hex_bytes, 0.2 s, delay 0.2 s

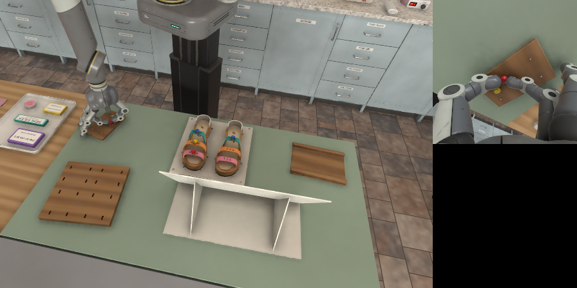R -381 827 834, 0 100 0, -91 0 -41, 9, tips 0 -19 158, 30 108 169, 0 13 160, -30 108 170. Base. Camera 847, 4 75 66, 100 -6 0

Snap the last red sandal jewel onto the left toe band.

8137EC6F98008007E4FFF8008008008007BA819800800800800800800800800800
